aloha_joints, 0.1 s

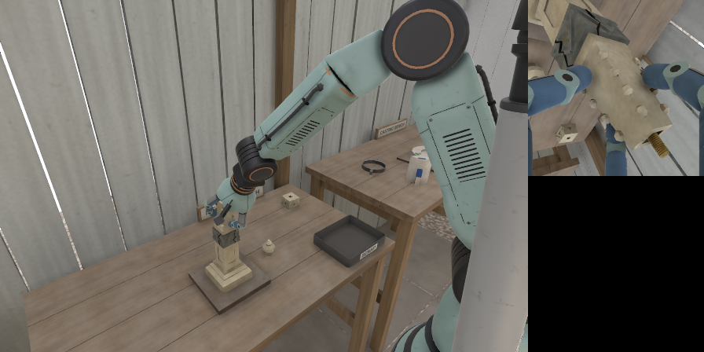R joints -24 15 116 -57 19 74, 516 171 246, 55 -1 -83, 83 1 55, 46, tips 0 -29 147, 27 16 147, -28 16 146. Torso joints 287. Base. Camera -88 518 720, 70 -55 -46, -62 -79 0
[-0.423, 0.267, 2.023, -0.991, 0.333, 1.289, 0.32, 0.000, -0.029, 0.147, 0.027, 0.016, 0.147, -0.028, 0.016, 0.146, 0.287, 0.000, 0.000, 0.000]

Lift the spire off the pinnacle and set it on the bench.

[-0.423, 0.267, 2.023, -0.992, 0.333, 1.289, 0.27, 0.000, -0.024, 0.147, 0.023, 0.014, 0.147, -0.024, 0.014, 0.146, 0.287, 0.000, 0.000, 0.000]
